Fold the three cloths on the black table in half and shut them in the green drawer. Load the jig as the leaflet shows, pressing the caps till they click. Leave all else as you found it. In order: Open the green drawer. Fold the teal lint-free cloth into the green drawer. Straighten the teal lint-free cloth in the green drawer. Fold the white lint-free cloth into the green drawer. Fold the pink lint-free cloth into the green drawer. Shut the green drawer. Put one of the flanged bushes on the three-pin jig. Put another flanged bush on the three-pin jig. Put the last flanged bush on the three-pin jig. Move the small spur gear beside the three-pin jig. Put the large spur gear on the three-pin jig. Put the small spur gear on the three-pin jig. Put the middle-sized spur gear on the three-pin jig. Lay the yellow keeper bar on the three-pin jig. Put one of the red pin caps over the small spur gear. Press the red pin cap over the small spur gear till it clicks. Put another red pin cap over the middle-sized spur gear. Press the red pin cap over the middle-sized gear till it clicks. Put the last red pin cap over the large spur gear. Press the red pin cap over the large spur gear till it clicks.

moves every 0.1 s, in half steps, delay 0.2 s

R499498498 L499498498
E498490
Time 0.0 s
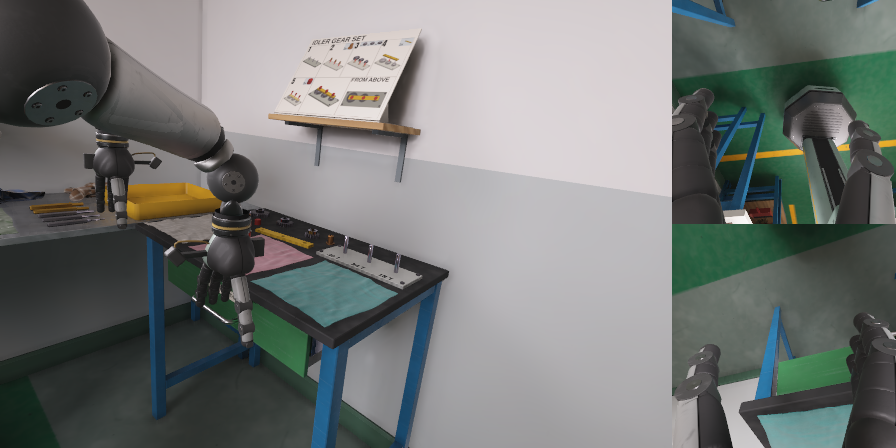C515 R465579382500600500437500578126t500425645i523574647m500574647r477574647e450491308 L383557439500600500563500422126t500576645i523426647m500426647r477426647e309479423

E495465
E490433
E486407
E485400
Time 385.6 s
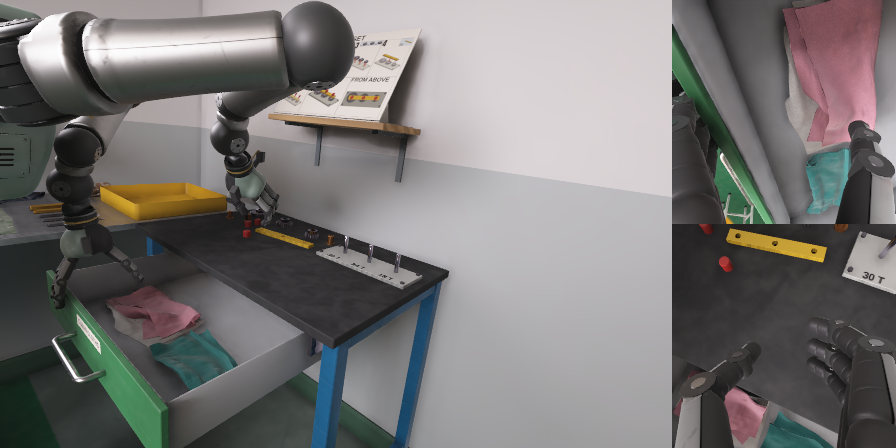C515 R456554465513580559597500478045t500468645i523531646m500531647r477530647e492474368 L381596427514598510580483557126t500576645i523416642m500423645r477426647e363487481

L519494531509502487500i500517507m500506503
L519496531509502487500i500518508m500507503
L521496530509504487500i500519508m500507503
L521496530511504486500i500521508m500508503
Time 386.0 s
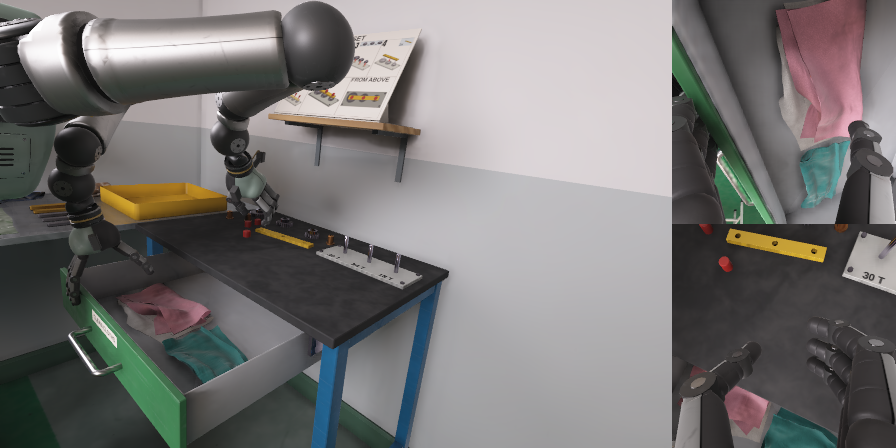C515 R456554465513580559597500478045t500468645i523531646m500531647r477530647e492474368 L384595432522596515578473557126t500576645i523417642m500422645r477426647e363485481

L521496530511504486500i500523509m500508503
L520496528511504486500i500524509m500508503
L520496528510502484500i500524509m500508503
L520494528512502483500i500525508m500507503
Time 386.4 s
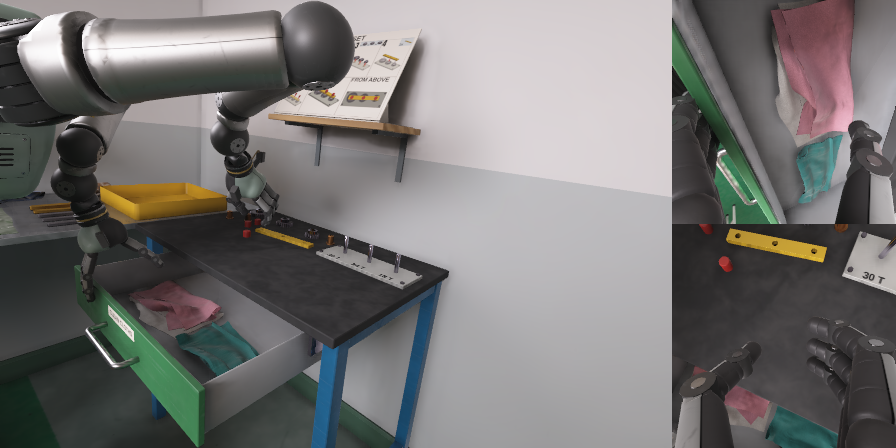C515 R456554465513580559597500478045t500468645i523531646m500531647r477530647e492474368 L388593437528594520576465555126t500576645i523420644m500425646r477426647e363484482

L520494528512502483500i500524508
L521496528510502484500i500524507
L522496529510502484500i500524507
L522496529512502483500i500524507m500503501
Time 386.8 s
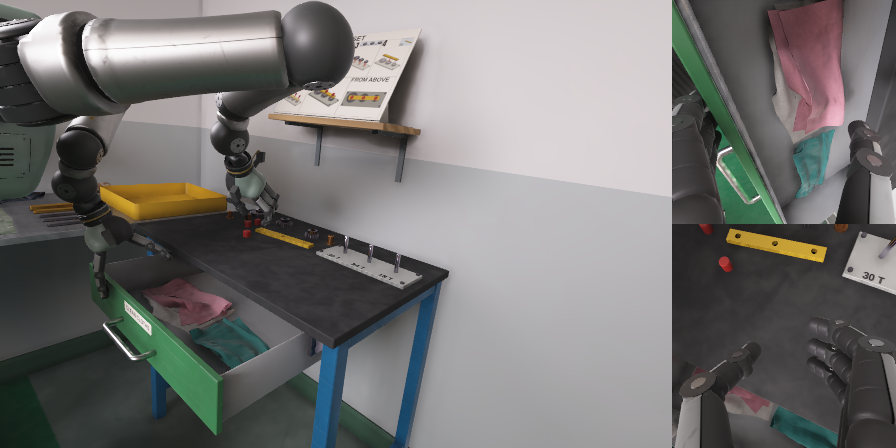C515 R456554465513580559597500478045t500468645i523531646m500531647r477530647e492474368 L391592442536590526573456553126t500576645i523424646m500428648r477426647e363483481

L522496529512502483500i500524507m500502501e507500492
L522496529510502484500m500501500e505500496
L524498529510502484500e502504499
L525498530511502486500m500499499e495506504
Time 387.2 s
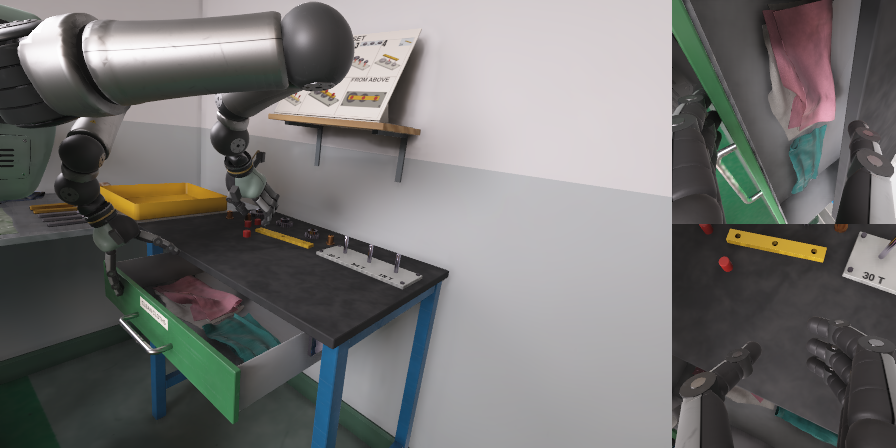C515 R456554465513580559597500478045t500468645i523531646m500531647r477530647e492474368 L395591446542585531569448550126t500576645i523426646m500430648r477426647e363483481

L525498530509502487500m500497499e484520518
L526500532509502487500e471532529
L526500532509502487500m500497499
L527500534509502487500i500522506
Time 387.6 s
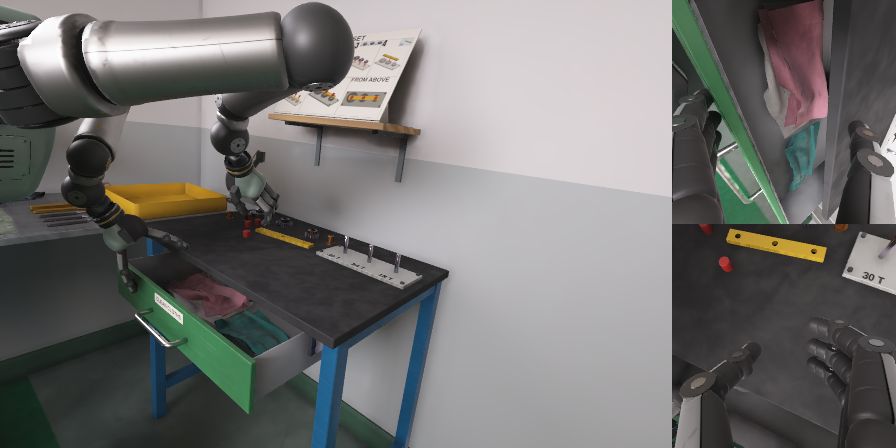C515 R456554465513580559597500478045t500468645i523531646m500531647r477530647e492475368 L399591452548580535565440547126t500576645i523426647m500428647r477426647e362484483

L528500533508502488500
L529500535508502488500i500521505
L527500536509502485500
L529500535509502485500i500520505
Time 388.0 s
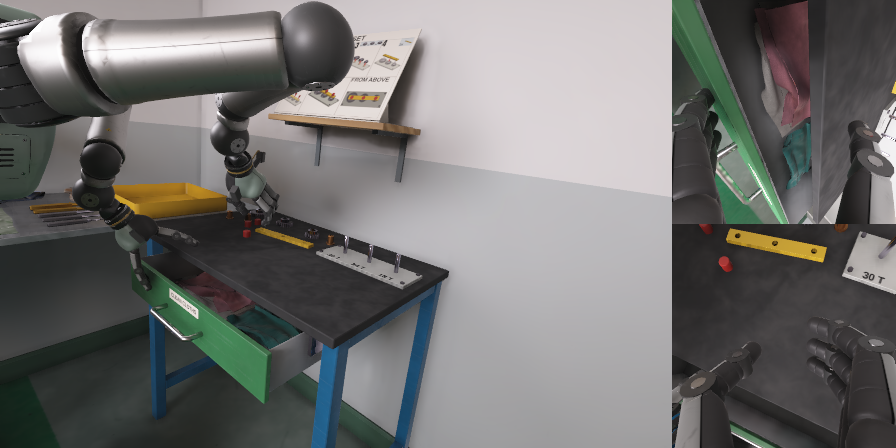C515 R456554465513580559597500478045t500468645i523531646m500531647r477530647e492474368 L404591459552576538562435545126t500576645i523427647m500426647r477426647e357486487

L529498535509502487500i500518505
L528498531509504487500i500517504
L524500529508502488500i500516504
L520500524507502490500i500515504
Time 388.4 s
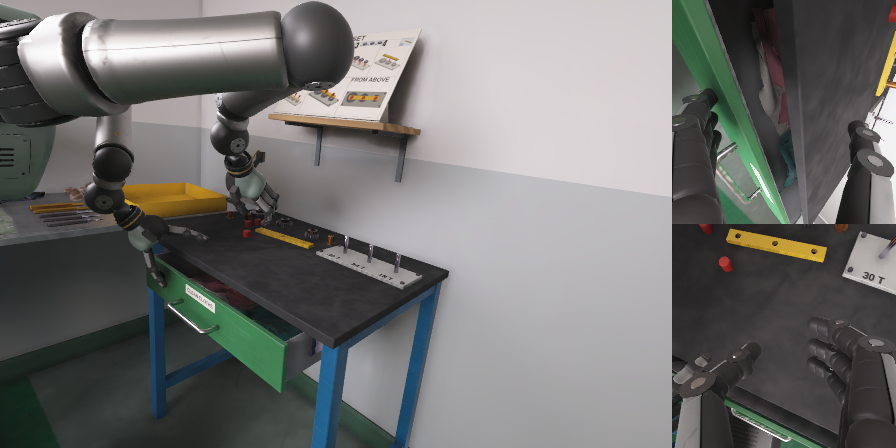C515 R456554465513580559597500478045t500468645i523531646m500531647r477530647e492474368 L409590465557571541558430541126t500576645i523430648m500426647r477426647e354485489

L517498518i500513504
Li500512504
L507498506504502494500i500511504
Li500511504
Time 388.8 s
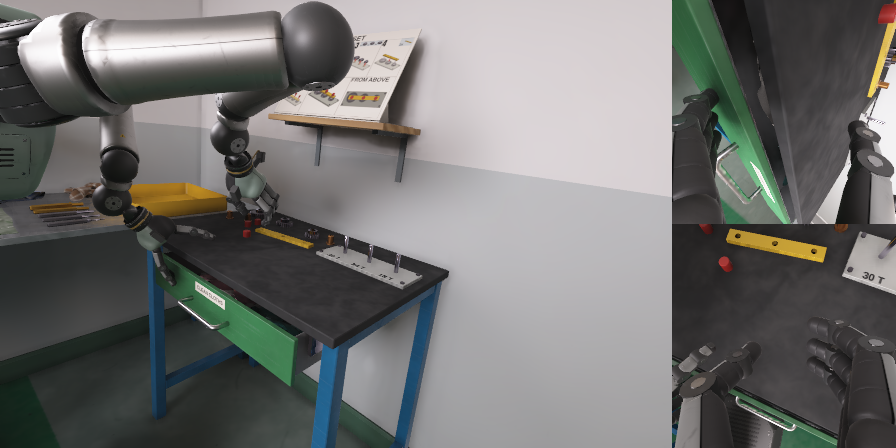C515 R456554465513580559597500478045t500468645i523531646m500531647r477530647e492474368 L412590469559569543556428540126t500576645i523430648m500426647r477426647e353484490

Li500511504
hold
L507500506i500511503
L509500509i500511503e492504506
L510498513i500511503e487506510
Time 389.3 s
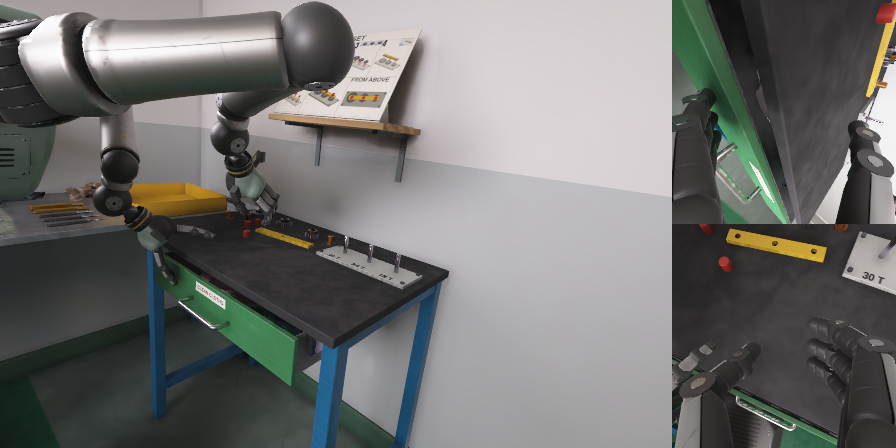C515 R456554465513580559597500478045t500468645i523531646m500531647r477530647e492474368 L413590469559568543556427539126t500576645i523428648m500426647r477426647e353484490

L511498515e488502508
L514498516e495496503
L513500514e496496500
L511500515i500515505e495498503
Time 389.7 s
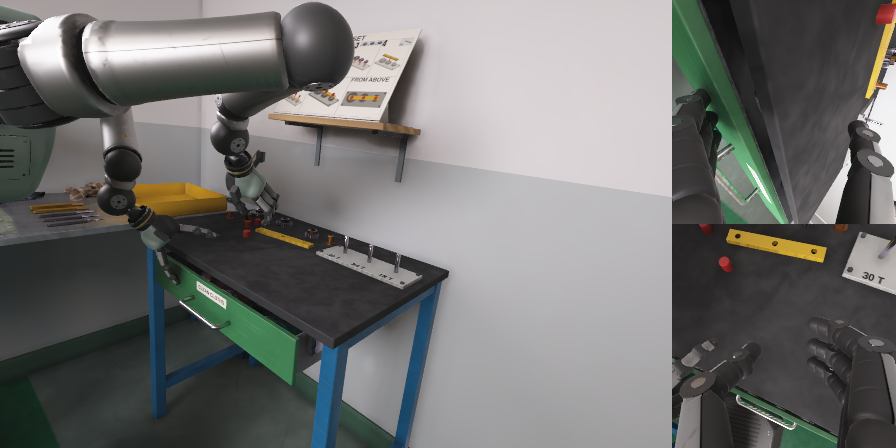C515 R456554465513580559597500478045t500468645i523531646m500531647r477530647e492474368 L414590471559569542556427540126t500576645i523424646m500426647r477426647e350485492

L511498515e492502506
L513498514e492504506
L513498514i500516506e492504506
L511498515e495500504
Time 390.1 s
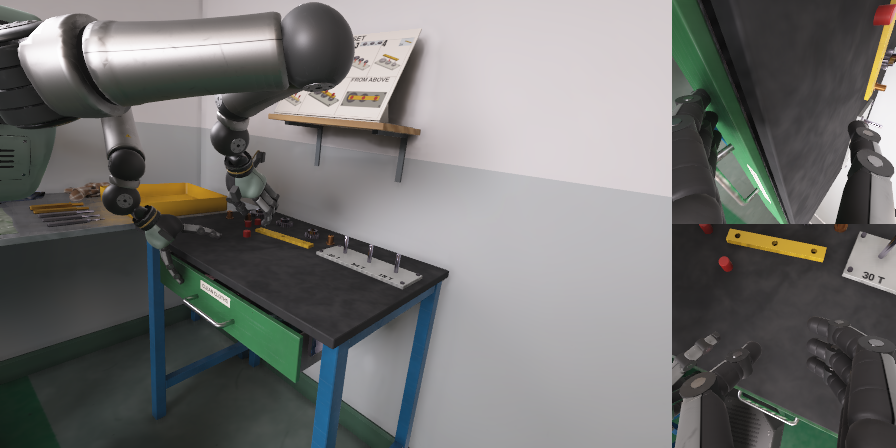C515 R456554465513580559597500478045t500468645i523531646m500531647r477530647e492475368 L416590473559569543556427540126t500576645i523424646m500426647r477426647e348485493

L511498515i500517506
L513498514
L513500514i500518506
L511500515e496498502
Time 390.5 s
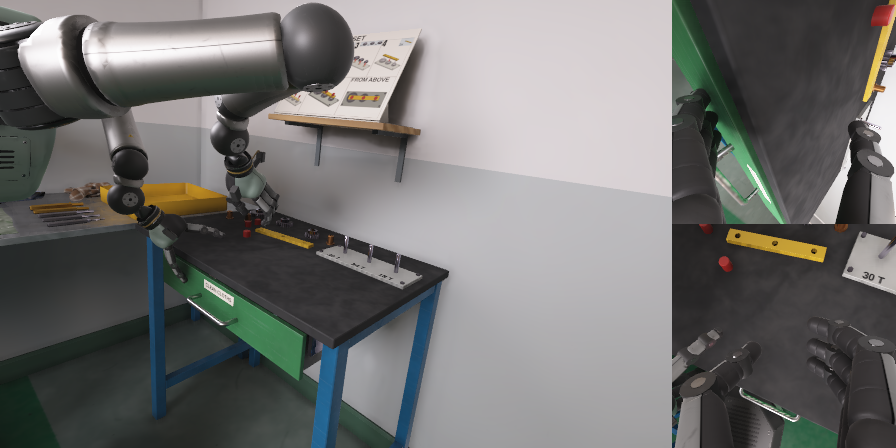C515 R456554465513580559597500478045t500468645i523531646m500531647r477530647e492475368 L417590475559569543556427540126t500576645i523424646m500426647r477426647e346486494

L511498515i500519506e494504507
L513498514e490508507
L513498514i500519506e490508507
L513498514i500519506
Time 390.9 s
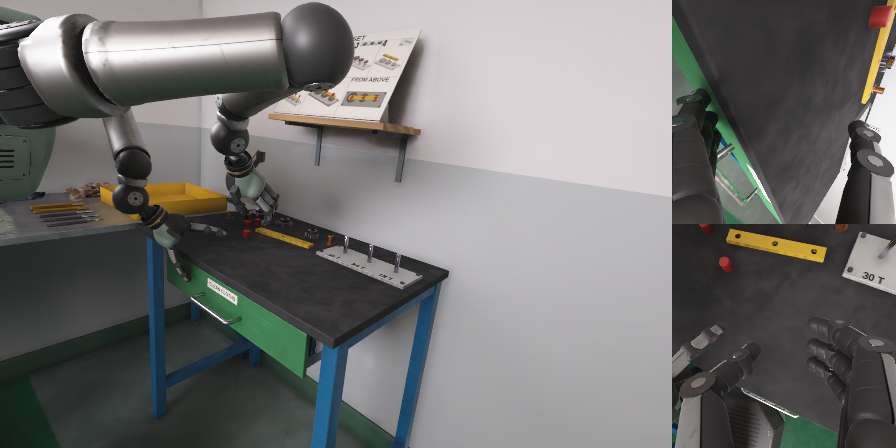C515 R456554465513580559597500478045t500468645i523531646m500531647r477530647e492475368 L419590477559569543556427540126t500576645i523424646m500426647r477426647e345487495

L514498516i500520506
L515498517i500522507
L515498519i500524507
L497500499500500500500i500526508
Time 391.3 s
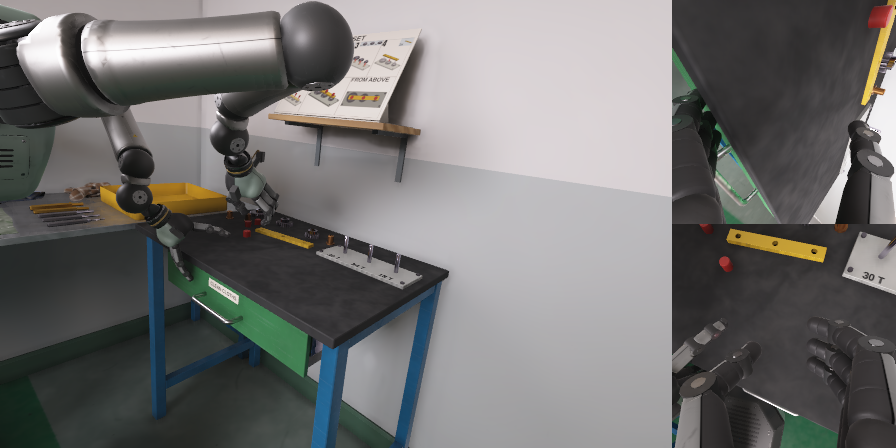C515 R456554465513580559597500478045t500468645i523531646m500531647r477530647e492474368 L420590478558569542556428541126t500576645i523421644m500425646r477426647e343488496

Li500528509
Li500525507
hold
hold
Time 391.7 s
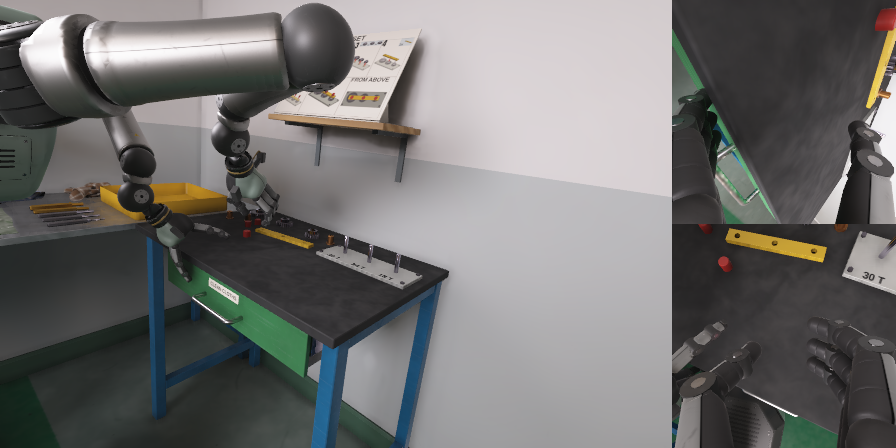C515 R456554465513580559597500478045t500468645i523531646m500531647r477530647e492475368 L419591477556572541557430543126t500576645i523426647m500426646r477426647e343489496

hold
L497488495
L490478483
L479466474i500519505
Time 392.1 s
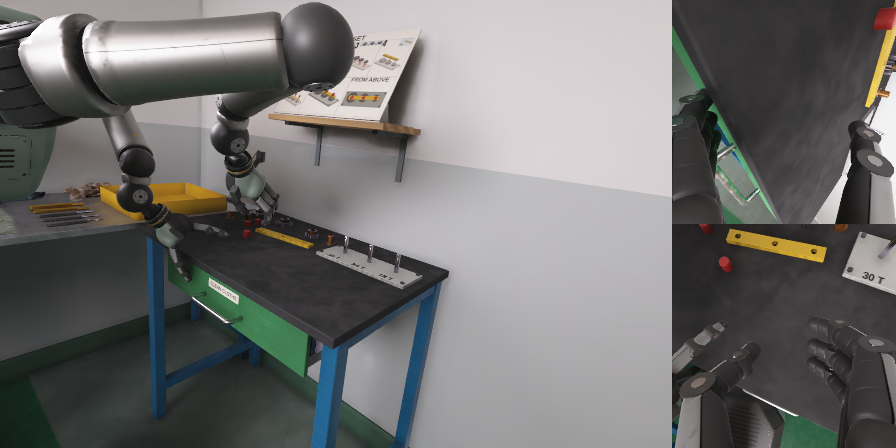C515 R456554465513580559597500478045t500468645i523531646m500531647r477530647e492474368 L419591477557571541557430542126t500576645i523427647m500426646r477426647e343488496

L470454472504504500500i500513503
L462436484503508507500i500503501
L459420501504512514500i500489498e468424506
L455416521506514517500i500483496e443412511
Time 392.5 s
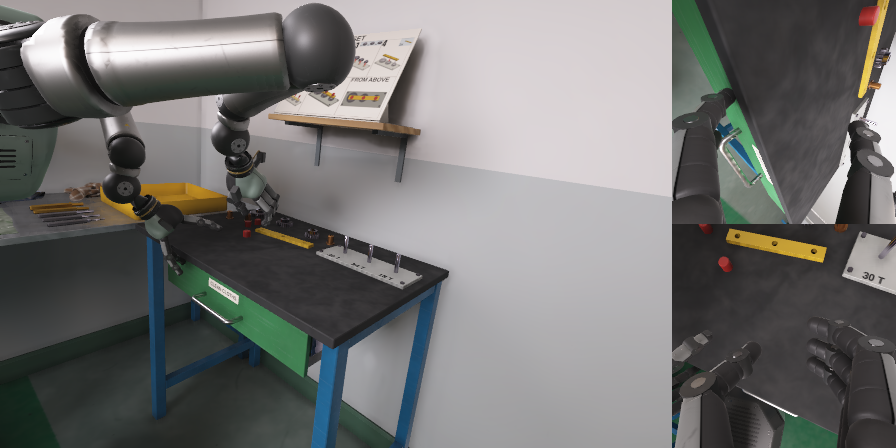C515 R456554465513580559597500478045t500468645i523531646m500531647r477530647e492474368 L414583472558571541558429540126t500576645i523445652m500426646r477426647e343487496

L452422531504516518500i500484495e422418512
L453444533506518517500i500490496
L456464529509520516500
L458478528513522514500i500497499
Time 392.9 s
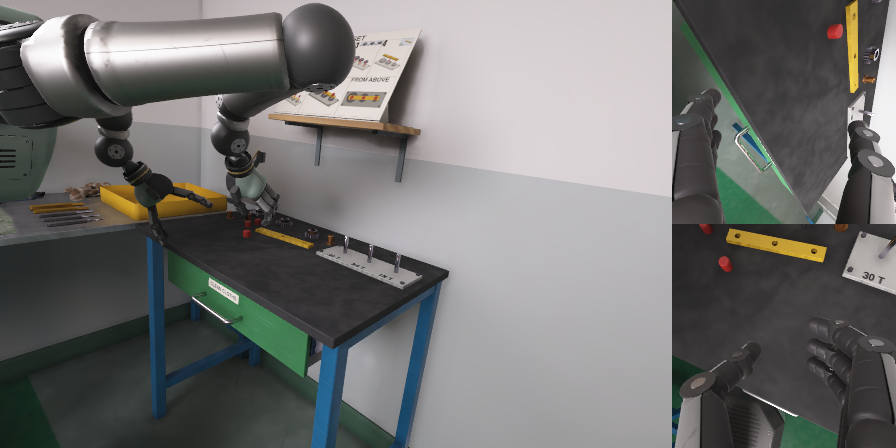C515 R456554465513580559597500478045t500468645i523531646m500531647r477530647e492474368 L405566477553576537571436530126t500576645i523430648m500426646r477426647e331470498

L460482527515522513500
L460484527517522512500
L461486529517524514500
L461486529517524514500
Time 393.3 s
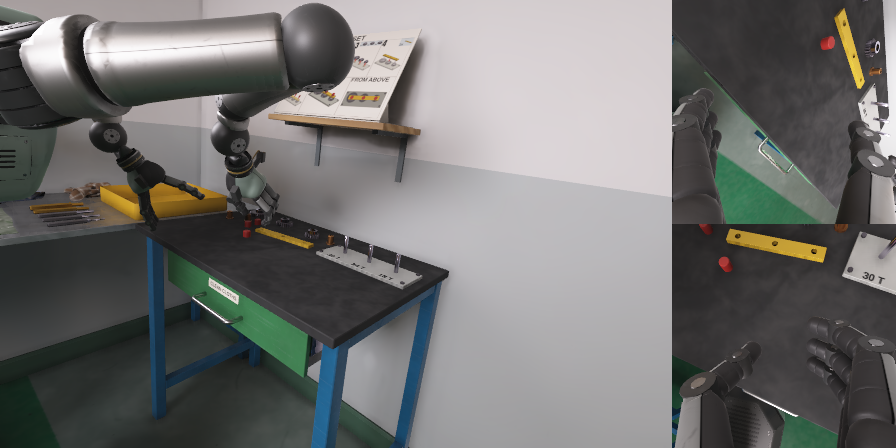C515 R456554465513580559597500478045t500468645i523531646m500531647r477530647e492475368 L396561483551578537581442511126t500576645i523426647m500426646r477426647e316464501

L460488527515524513500e436490499
L459488530515524513500e435496497
L461488529517524512500e433502498
L461488531517524512500
